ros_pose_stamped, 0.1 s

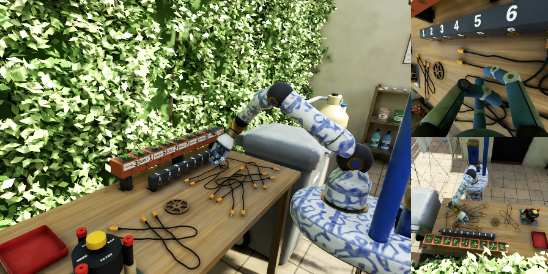R 650 20 87, 32 52 -79, -42 -67 -61, 24, tips 0 29 102, 13 8 147, -14 8 146. Base. Camera -16 976 602, 56 -76 -32, -79 -61 4
pose: {position: {x: 0.6497, y: 0.0201, z: 0.0866}, orientation: {x: -0.910, y: 0.259, z: -0.089, w: 0.312}}
gripper: {position: 0.0241}
thumb: {thumb_x: 0.0000, thumb_y: 0.0288, thumb_z: 0.1021}
index: {index_x: 0.0134, index_y: 0.0081, index_z: 0.1470}
middle: {middle_x: -0.0137, middle_y: 0.0077, middle_z: 0.1462}
base: {forward: 0.0000, left: 0.0000, turn_left: 0.000}

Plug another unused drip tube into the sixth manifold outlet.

pose: {position: {x: 0.6496, y: 0.0647, z: 0.0813}, orientation: {x: -0.938, y: 0.123, z: -0.038, w: 0.321}}
index: {index_x: 0.0132, index_y: 0.0080, index_z: 0.1469}
middle: {middle_x: -0.0136, middle_y: 0.0078, middle_z: 0.1462}
base: {forward: -0.0001, left: 0.0001, turn_left: 0.001}
